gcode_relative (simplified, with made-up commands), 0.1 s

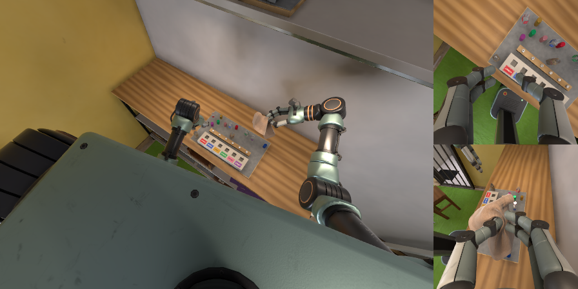R 581 -50 289, 0 79 -61, 100 0 0, 1, tips 0 -12 144, 12 5 146, -12 5 146. L 461 270 211, 31 10 -95, 35 -94 1, 34, tips 0 26 146, 12 -25 147, -12 -25 147. Base. Head 22 64. Camera 109 23 865, 40 16 -90, 37 -93 0

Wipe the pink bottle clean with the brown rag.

T2 G91 G1 X0.0 Y0.0 Z0.0 A0.0 B0.0 C0.0 S33.5
M100 (base) 0.0 0.0 -0.6
